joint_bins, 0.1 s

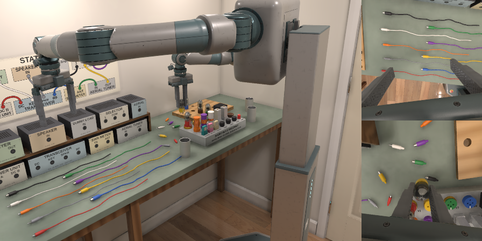R joints 48 39 -61 103 59 -96 83, 565 -232 971, 0 -1 -100, -49 -87 1, 32. L joints 91 58 -97 79 -88 84 -159, 653 502 1142, 0 0 -100, 0 -100 0, 128. Torso joints 922. Base. Camera -340 1255 1577, 49 -79 -37, -86 -51 -3

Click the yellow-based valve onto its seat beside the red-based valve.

128 128 128 128 128 128 129 0 128 128 128 128 128 128 128 255 128 128 128 128
